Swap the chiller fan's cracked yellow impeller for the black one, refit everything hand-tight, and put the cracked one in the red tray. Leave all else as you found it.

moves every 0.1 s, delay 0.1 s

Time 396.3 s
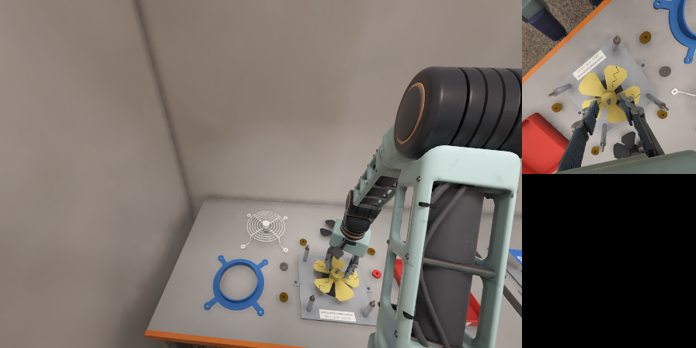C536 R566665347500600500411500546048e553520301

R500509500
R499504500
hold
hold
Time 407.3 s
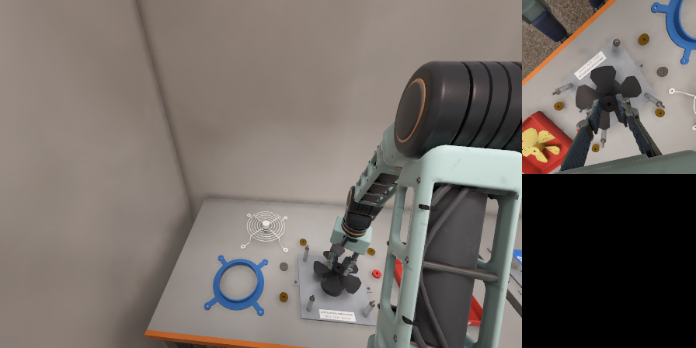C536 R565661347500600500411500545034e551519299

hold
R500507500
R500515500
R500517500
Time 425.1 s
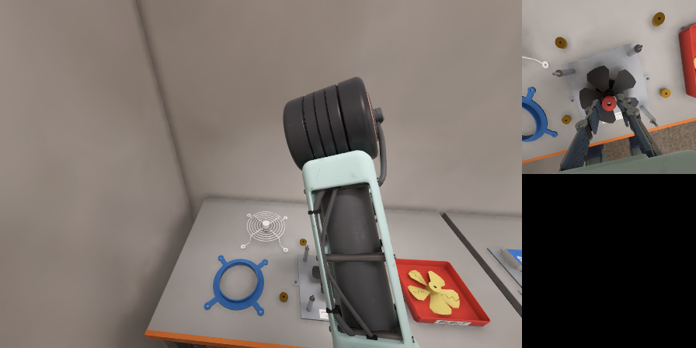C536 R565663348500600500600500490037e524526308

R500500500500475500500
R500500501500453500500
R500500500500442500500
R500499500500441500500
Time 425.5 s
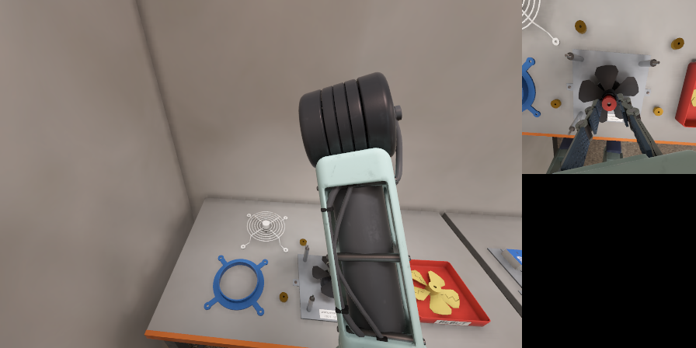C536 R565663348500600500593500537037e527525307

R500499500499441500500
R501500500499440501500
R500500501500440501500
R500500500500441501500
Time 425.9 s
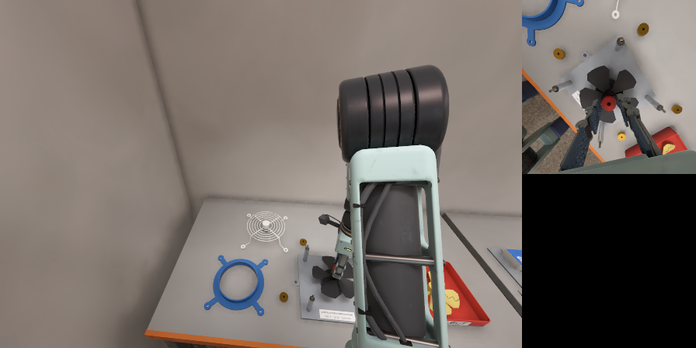C536 R566663348500600499529500596037e536522305

R500500499500440500500
R500500500500440500500
R500500500500441501500
R500500500499441501500
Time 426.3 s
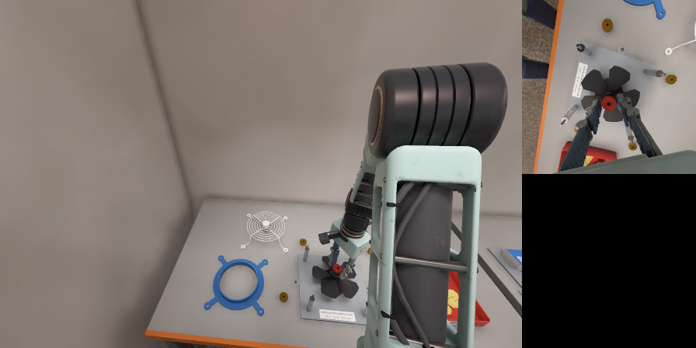C536 R565663348501600500443500582037e544520303

R500500500500441501500
R500500500500440501500
R500500500500441500500
R500500500500440500500
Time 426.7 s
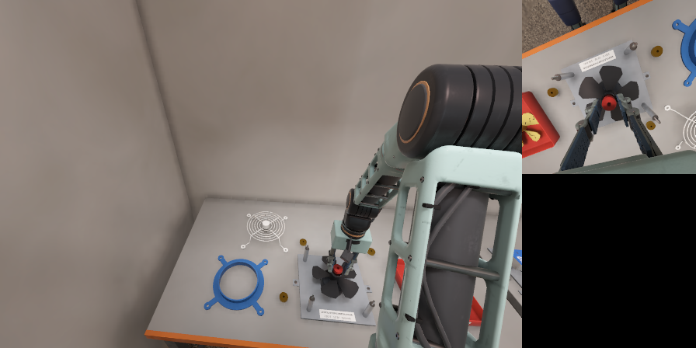C536 R566663348500600500400500507037e553520301

R500500500500440500500
R500500500500441501500
R500500500499441501500
R500500500500440500500
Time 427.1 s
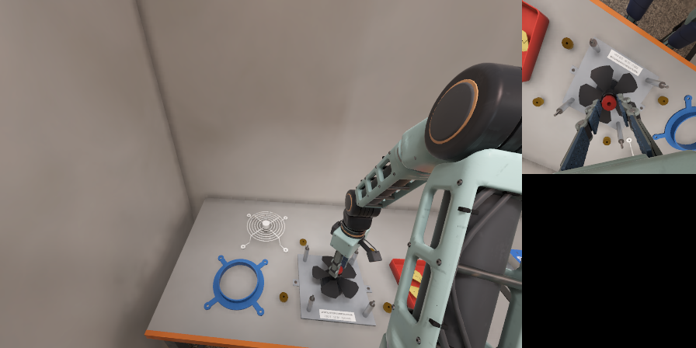C536 R566662348500600500432500426037e560520298

R500500500500441500500
R500500499500441500500
R500500500500441501500
R500500500500440501500
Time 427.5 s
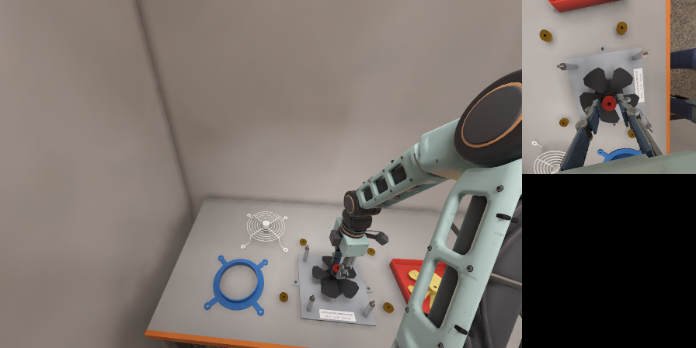C536 R566662347500600500515500401037e568521296

R500500500500440500500
R500500500500441500500
R500500500500440500500
R500500500500445501483
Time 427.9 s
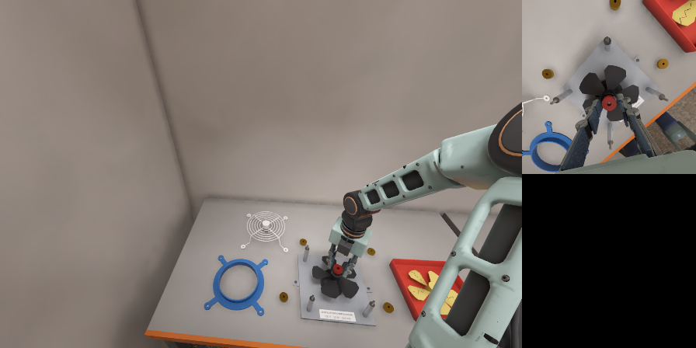C536 R566662348500600500587500451037e577524294

R500500500500466501500
hold
hold
R499500500500500500500
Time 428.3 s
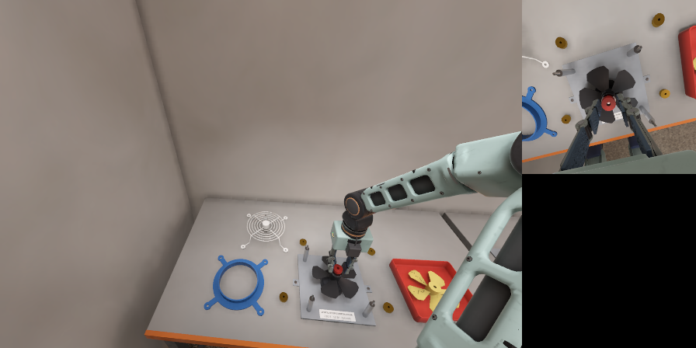C536 R566662348500600500600500490037e583526292

hold
hold
hold
R500500500500504500492
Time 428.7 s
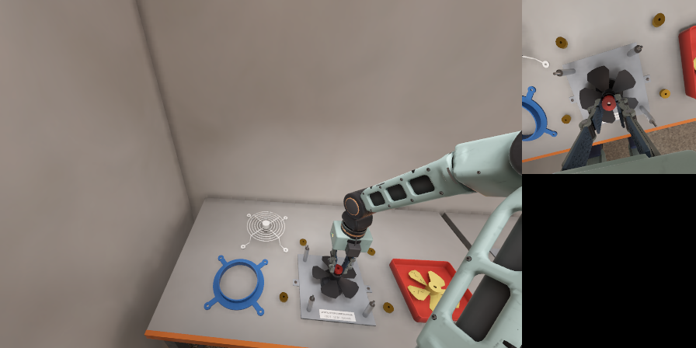C536 R566662348500600500600500491027e583526292

R500500500500525500500
R500500500500548500500
R500500500500557499500
R500501500500559499500
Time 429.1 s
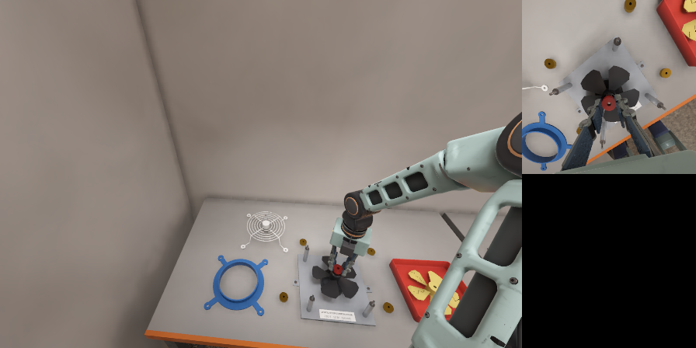C536 R566662348500600500584500446027e579524293

R500500500500560500500
R500500500500560500500
R500500500499560499500
R500500500499560499500
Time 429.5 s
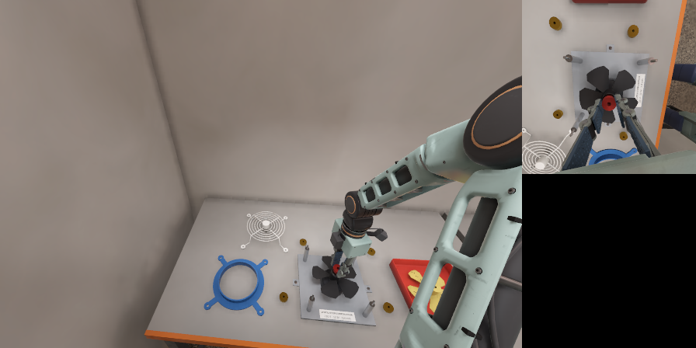C536 R566662348500600500510500401027e570521296

R500500500500559499500
R500500500500559499500
R500500500500560500500
R500500500500559500500
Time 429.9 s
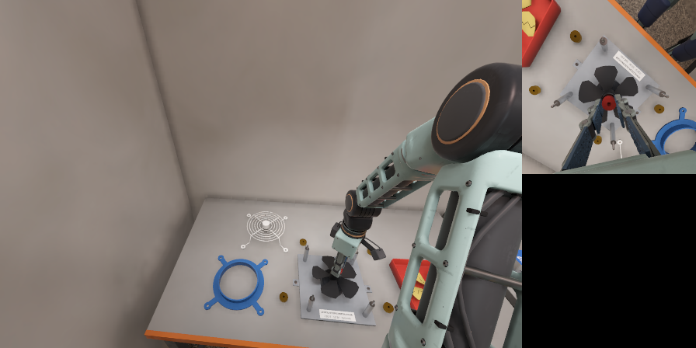C536 R566662348500600500429500430027e562520298

R500500501499560499500
R500500501499560499500
R500500501500559500500
R500500500500559499500
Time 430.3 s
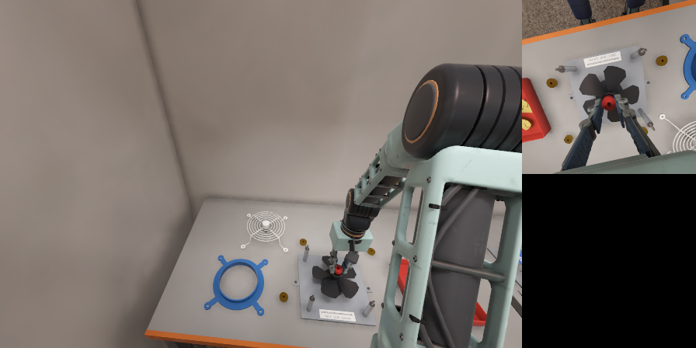C536 R566662348500600500401500512027e554520300

R500500501500560499500
R500500501500560499500
R500500501500560499500
R500500501500560499500
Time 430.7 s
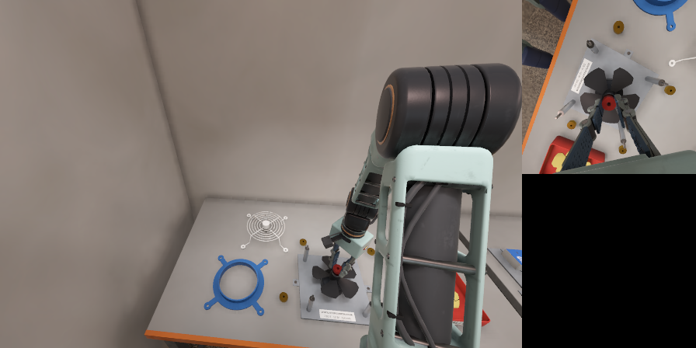C536 R565663348499600500447500585027e547520302

R500500500500560499500
R500500500500559499500
R500500500499560499500
R500500500499560499500
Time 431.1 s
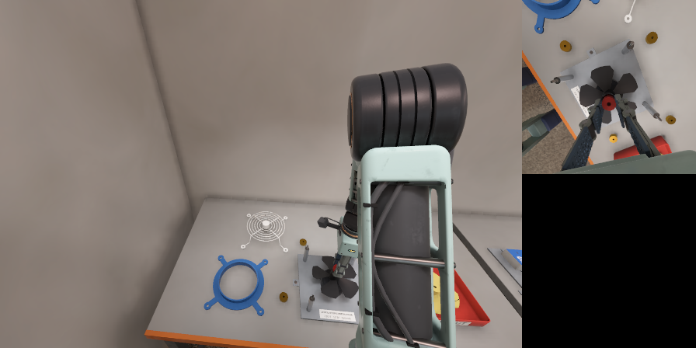C536 R565663348499600500534500594027e539521304

R500500500499560499500
R500500500499558499500
R500500500499559499500
R500500500499556499500
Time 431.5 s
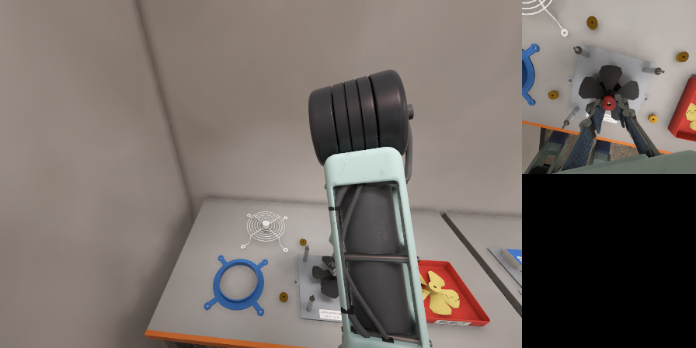C536 R565663348500600500595500532027e530524306

R500500500500535499500
hold
hold
hold
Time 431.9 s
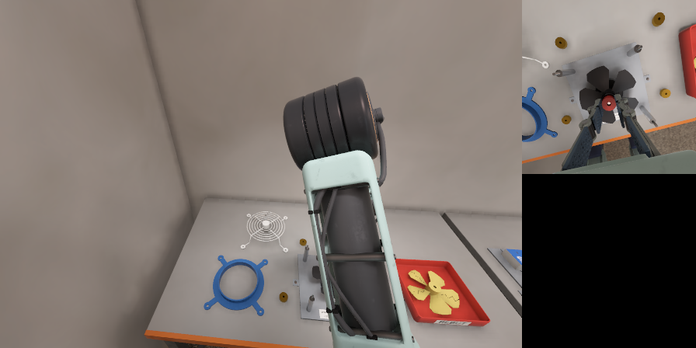C536 R565663348500600500600500490027e524526308

R500500500500500500510
hold
hold
hold
R500500500499486499500
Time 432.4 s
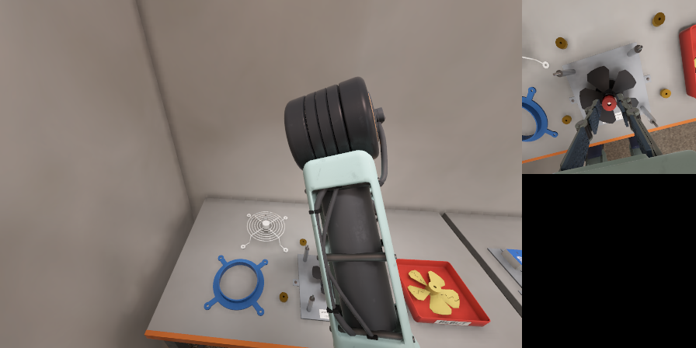C536 R565663348500600500600501490037e524526308

R500500500499463500500
R500500500500447501500
R501500500500441501500
R500500500500440500500
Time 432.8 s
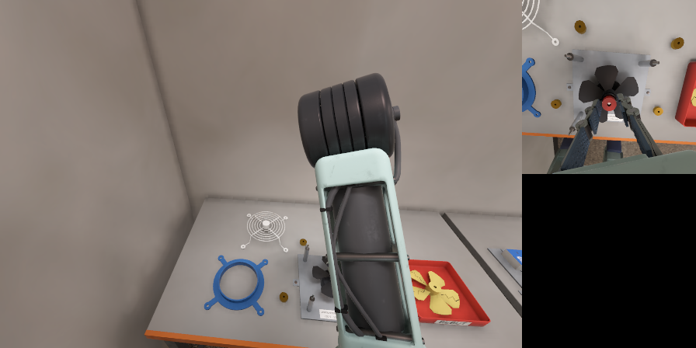C536 R565663348500600500593500536037e529524307

R500500500500440500500
R500500499500440501500
R500499500500440501500
R500500500500441501500
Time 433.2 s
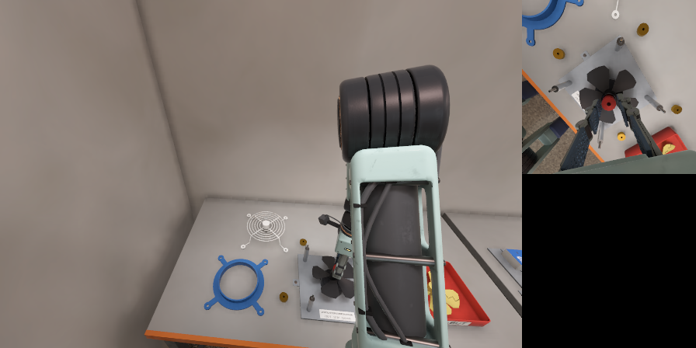C536 R565663348500600500529500596037e537521305

R500500500500440500500
R500500500500441500500
R500500500500441501500
R500500500499441501500
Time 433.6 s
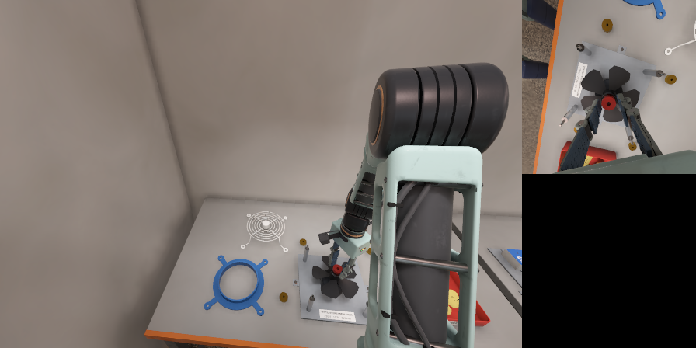C536 R565663348500600500443500582037e545520302

R501500500500441500500
R500500500500440500500
R500500500500441501500
R500500500500440501500
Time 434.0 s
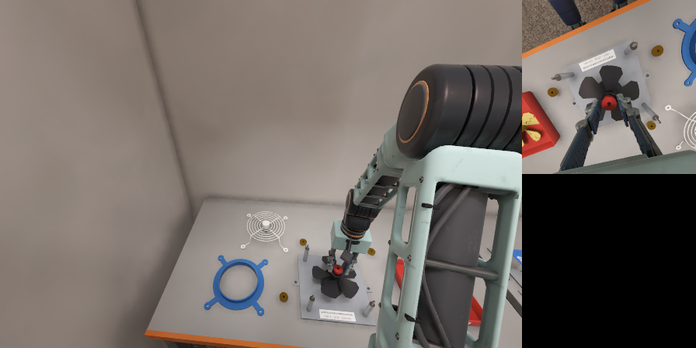C536 R566663348500600500400500507037e553520300

R500500500500440500500
R500500499500440500500
R500500500499440500500
R500500500499441500500
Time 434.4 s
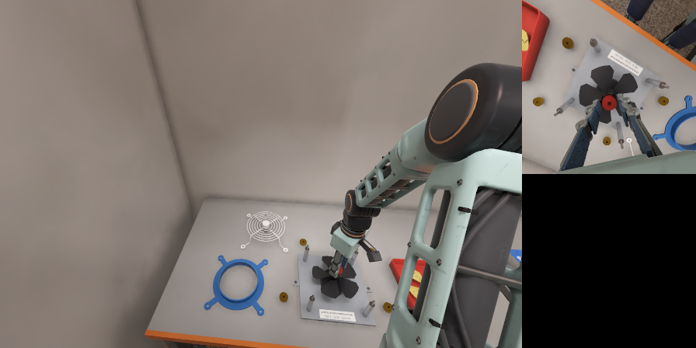C536 R566663348500600500432500426037e562520298

R500500500500441501500
R500501499500441501500
R500500500500441500500
R499500501500441500500
